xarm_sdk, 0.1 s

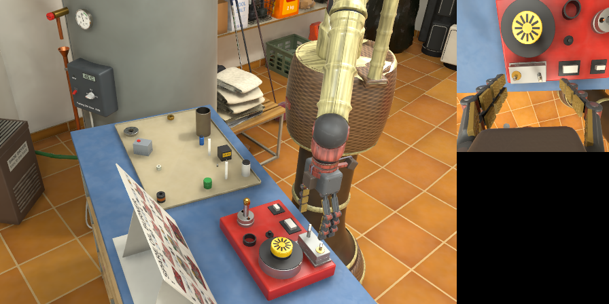R 303 661 157, 1 0 -100, 28 -96 0, 97. Base. Camera 685 1513 997, -14 -81 -57, -99 15 2
arm.set_servo_cartesian([302.9, 660.9, 157.2, 180.0, -0.3, 16.1])
arm.set_gripper_position(627)
base.move(0.0, 0.0, 0.0)

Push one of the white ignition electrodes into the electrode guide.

arm.set_servo_cartesian([322.3, 618.3, 167.1, 180.0, 0.1, 17.4])
